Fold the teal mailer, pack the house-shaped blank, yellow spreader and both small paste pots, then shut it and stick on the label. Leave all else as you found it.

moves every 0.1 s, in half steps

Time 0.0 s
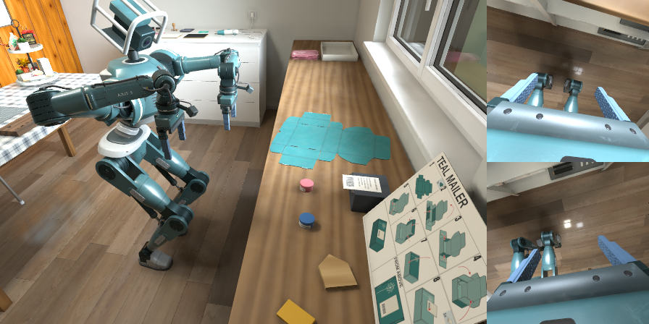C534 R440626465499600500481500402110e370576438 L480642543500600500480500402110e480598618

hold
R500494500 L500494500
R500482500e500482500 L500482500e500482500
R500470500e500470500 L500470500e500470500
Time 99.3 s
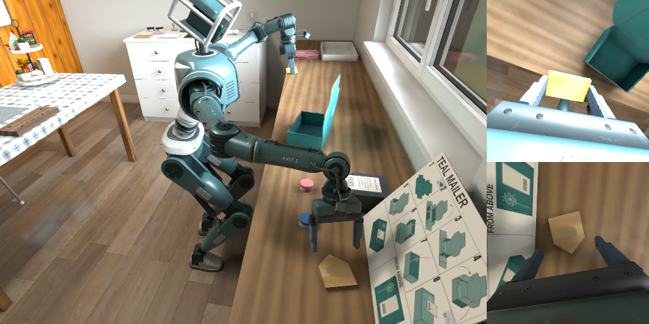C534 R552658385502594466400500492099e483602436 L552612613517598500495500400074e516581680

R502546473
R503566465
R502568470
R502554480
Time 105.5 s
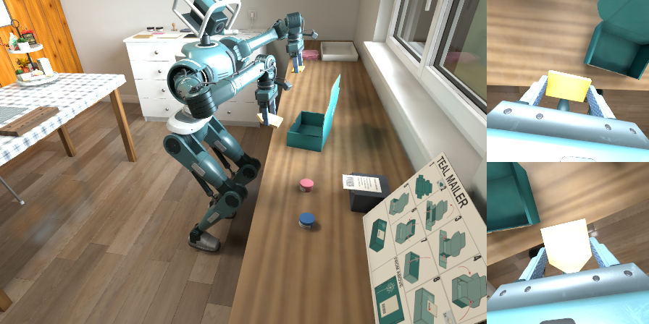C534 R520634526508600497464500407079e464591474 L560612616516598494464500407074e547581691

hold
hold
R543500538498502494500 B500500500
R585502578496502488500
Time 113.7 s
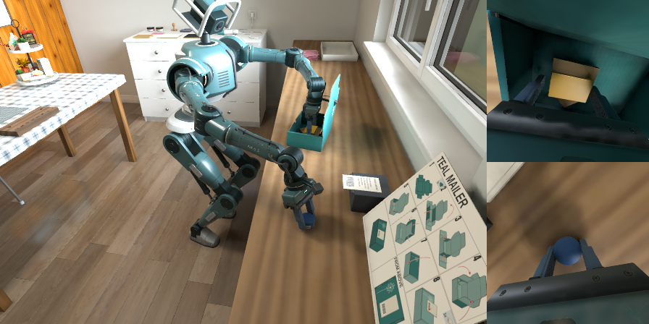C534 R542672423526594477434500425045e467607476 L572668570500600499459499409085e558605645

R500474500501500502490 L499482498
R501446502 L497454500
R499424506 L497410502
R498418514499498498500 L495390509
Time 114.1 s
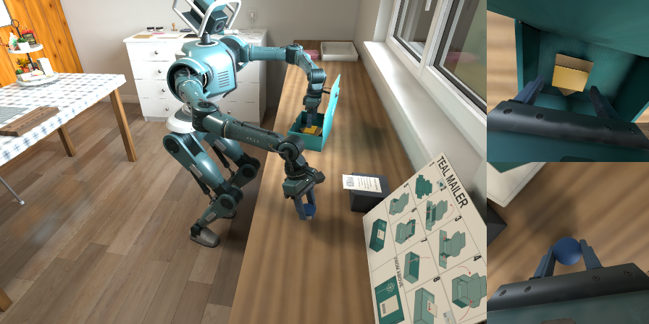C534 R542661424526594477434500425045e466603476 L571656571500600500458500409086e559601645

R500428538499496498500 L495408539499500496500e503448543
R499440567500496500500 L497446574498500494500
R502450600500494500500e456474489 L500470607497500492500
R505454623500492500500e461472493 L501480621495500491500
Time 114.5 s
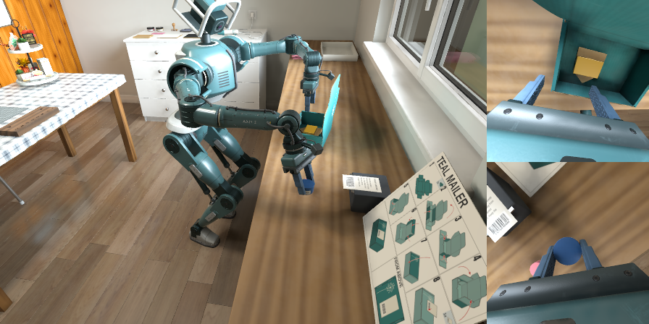C534 R543649440527594478437500423045e457597473 L571645587505600498458500409086e559593660

R504462644501490502500 L503482627496500488500
R507466660501490502500 L503482630496500488500
R512472667500488500500 L503482630496500488500
R514476670500488500500 L501484621495500491500
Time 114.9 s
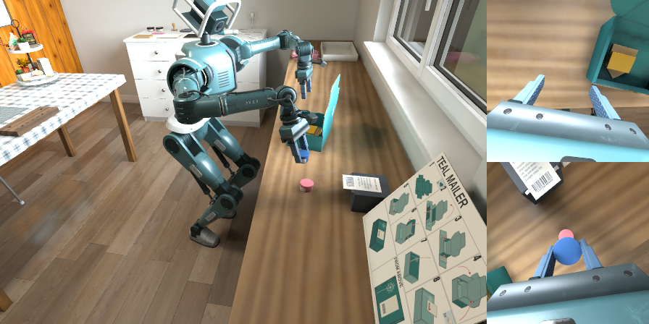C534 R544642473529594480443500418045e454594473 L571641614514599494458500409086e552593688

R516484663501490502500e544482511 L502490577498500494500
R521490656501490502500e562482517
R526500643501490502500e573482524
R531506633500490500500
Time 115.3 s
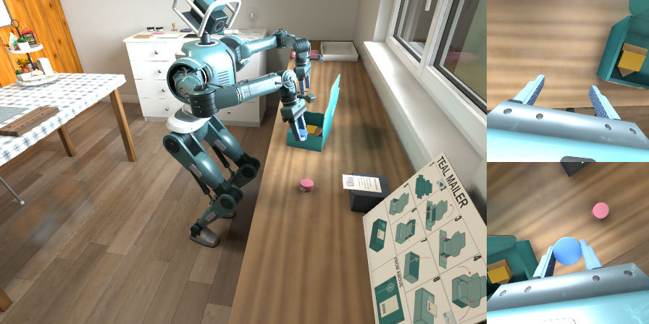C534 R548640504529594482449499414045e466591476 L571640620516599493458500409086e547594698

R539510624502490499500
R547518624502492499500
R554526620500492500500e597504559 L500500500
R558532619500492500500e593502567
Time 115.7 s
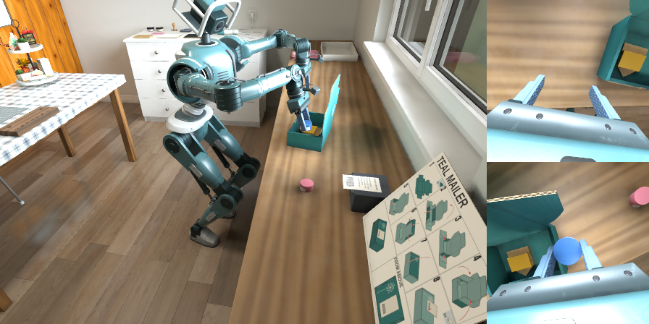C534 R558644529530594484454499411045e484591486 L571640620516599493458500409086e547594697

R563538619502490499500
R562540611502490499500
R541528572
R515510526
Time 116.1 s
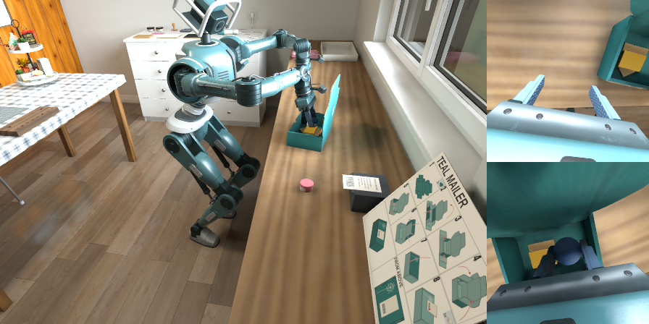C534 R568651548531594485458500409045e501593501 L571640621516599493458500409086e547594697

hold
R500498497
R502506499
R508538497
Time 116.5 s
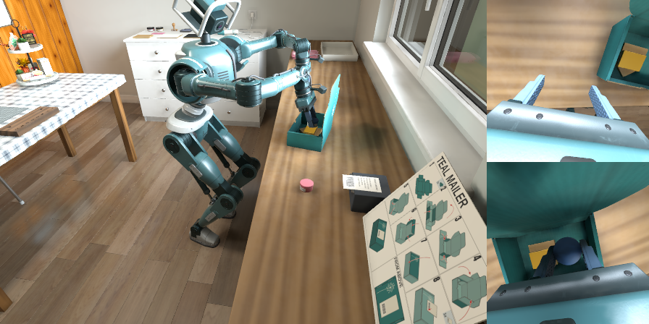C534 R568652548531594486458500409045e501594501 L571640620516599493458500409086e547594697

R513574494
R512590496e508538507
R504580499
R500558500
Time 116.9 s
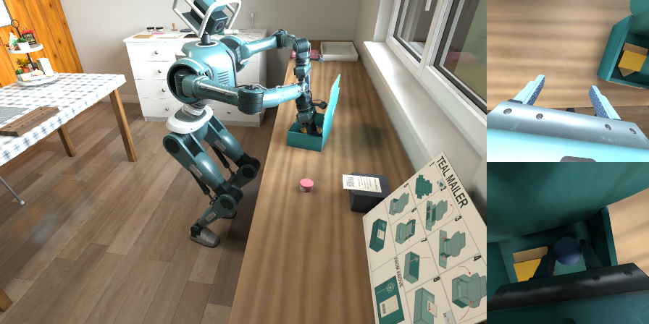C534 R570669547531594486459500409045e502601502 L571640621516599493458500409086e547594697

R500538500
R500518500
hold
hold
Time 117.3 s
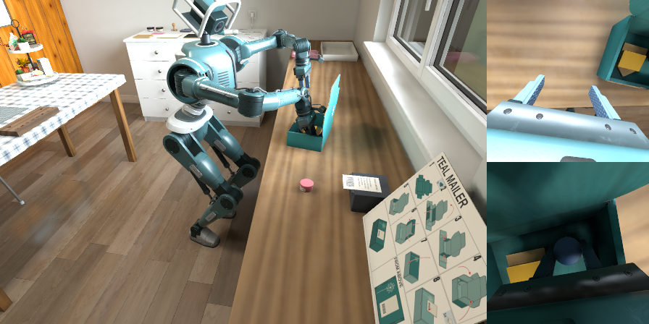C534 R570672547532594486459500409045e502604503 L571640620516599493458500409086e547594697

R499504498500500500516
hold
hold
R500498500
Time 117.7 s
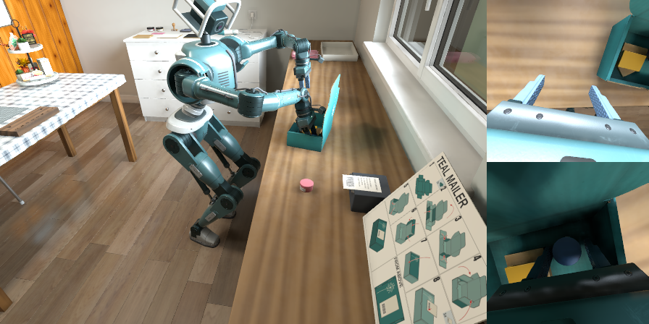C534 R570673547532594486459500409061e502604502 L571640620516599493458500409086e547594697

hold
hold
R500488500
R500466500
R497432502
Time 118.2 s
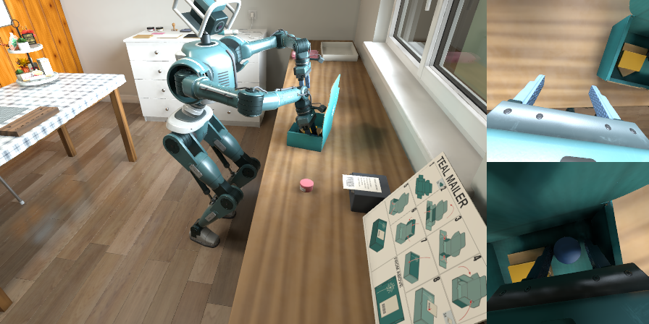C534 R570670547532594486459500409061e502603502 L571640620516599493458500409086e547594697

R492398503
R488398501500500503500e491442492
R485434494500498503500
R479474473500496503500
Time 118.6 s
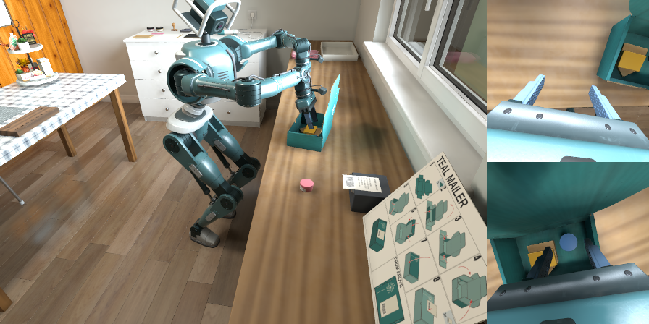C534 R568651547531594486459500409061e500593500 L571640621516599493458500409086e547594697

R468494446500492503500
R456500415501488504500
R446504390502484506500
R442506368501482507500e395502422
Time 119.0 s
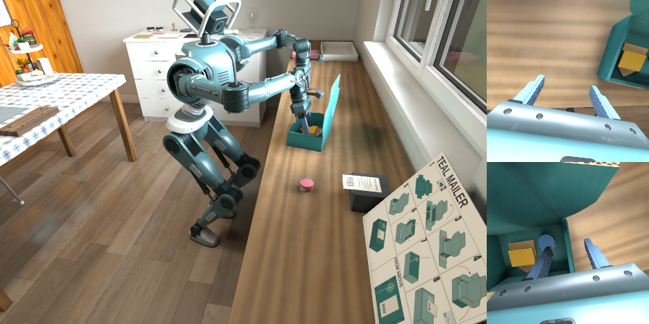C534 R560651531530595489467500406061e487594488 L571640621516599493458500409086e547594697

R439508355502480509500
R440506349502478509500
R444508351502478509500
R453508356501478507500
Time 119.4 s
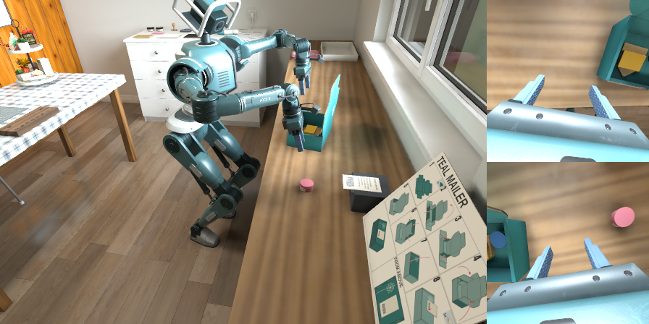C534 R547652501526596495481500402061e464596475 L571640620516599493458500409086e547594698

R466510366501480507500e445504485
R487512377501482507500e478500495
R512514379501482507500
R518516407501486504500
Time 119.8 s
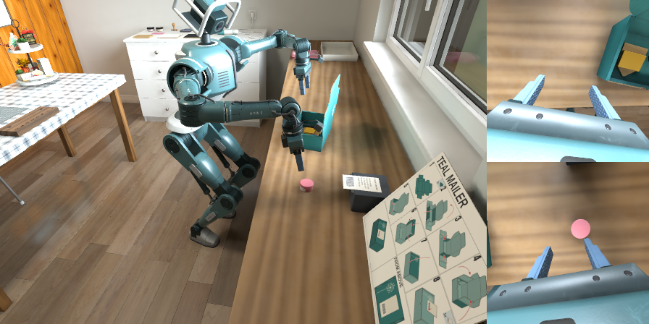C534 R544655473522598499495500400061e458597473 L571640621516599493458500409086e547594698

R511510456
hold
R501498502498500501500
hold
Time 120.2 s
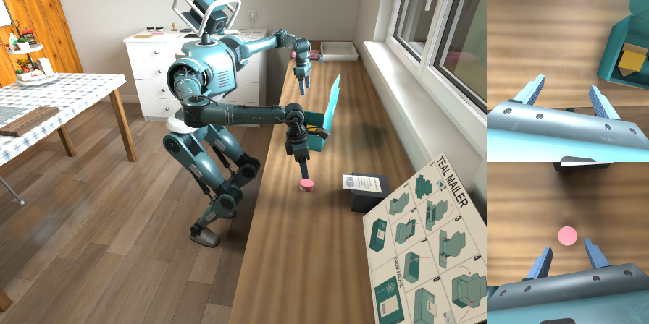C534 R546656467521598500497500400061e460598474 L571640621516599493458500409086e547594697

hold
R507532499500500500511
R514564499
R516576498
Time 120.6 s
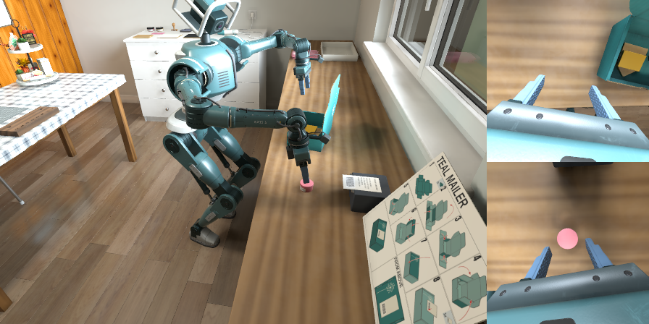C534 R547662467520598500498500400070e462600474 L571640621516599493458500409086e547594697

R514562499
R510546500
R508530501
R503514500
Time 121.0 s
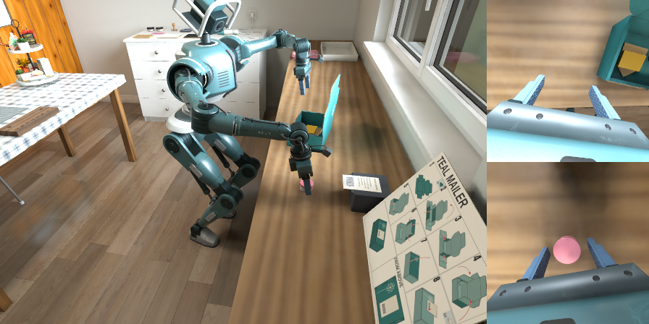C534 R549672467520598500498500400072e465605476 L571640620516599493458500409086e547594697

hold
hold
hold
R500500500500500500460
R500500500500500500460
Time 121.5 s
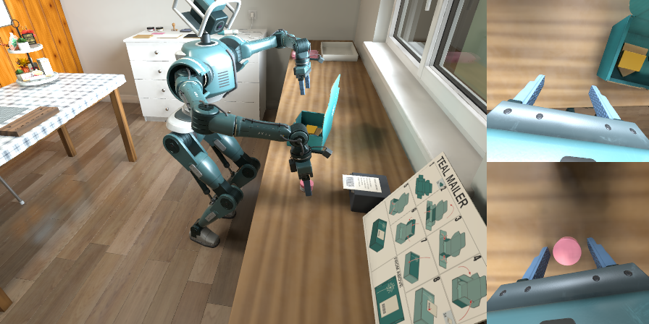C534 R549673467521598500498500400072e465605476 L571640620516599493458500409086e547594697

R500500500500500500460
R500500500500500500460
R500500500500500500460
R500500500500500500460
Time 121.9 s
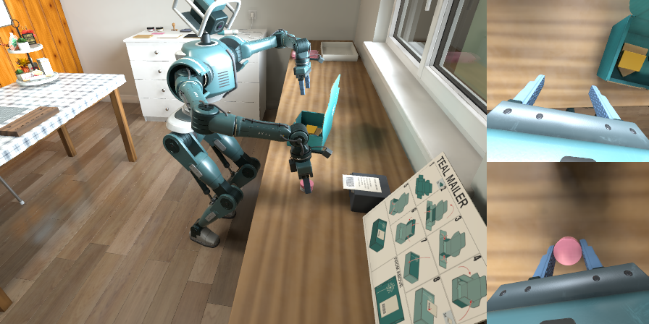C534 R549673467521598499498500400045e465605476 L571640620516599493458500409086e547594697

R500494500500500500490
R500472500500500500490e499482498
R501444502500500500490
R501424507
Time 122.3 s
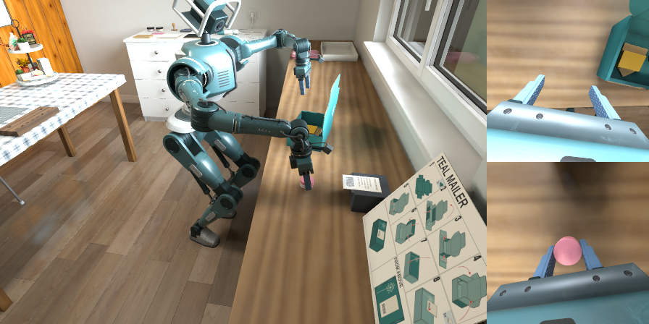C534 R549667467521598500498500400045e465602475 L571640620516599493458500409086e547594697

R501418517500502500500
R506424546500506500500
R510436581500510500500
R516446617500516500500e523468510
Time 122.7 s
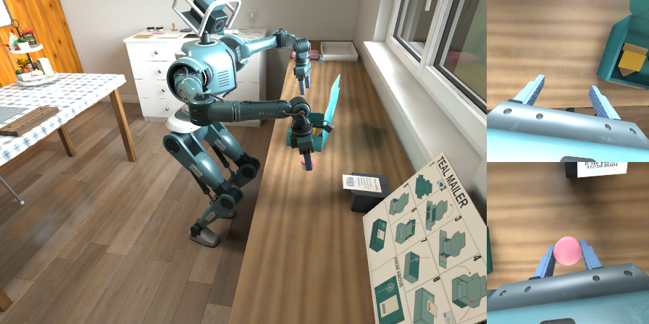C534 R550652477521598499494500400045e464597475 L571640620516599493458500409086e547594697

R518452639500518500500
R519458656500520500500
R519466666500522500500
R518476664500522500500e577474543
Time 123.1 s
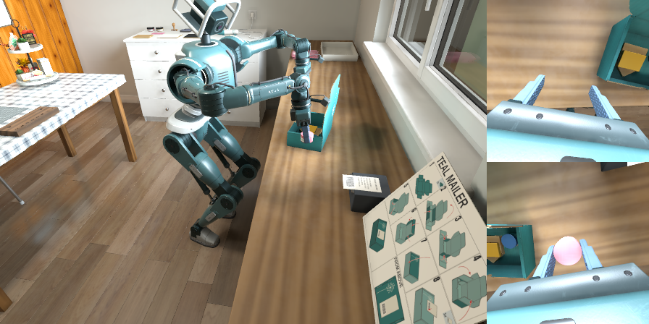C534 R554643508521598495479500402045e475591480 L571640620516599493458500409086e547594697

R514486657500522500500e578474551
R509502643502520499500e577486556
R503520630502518499500e569498555
R498544621502516499500e566510558
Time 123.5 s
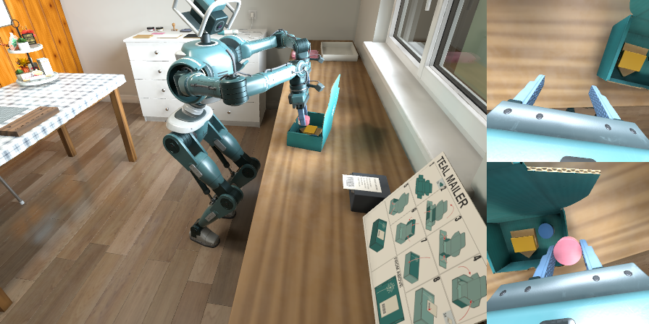C534 R556643538520598492465499406045e491588492 L571640621516599493458500409086e547594697

R495558613502516499500e561518559
R494544573
R498516527
hold
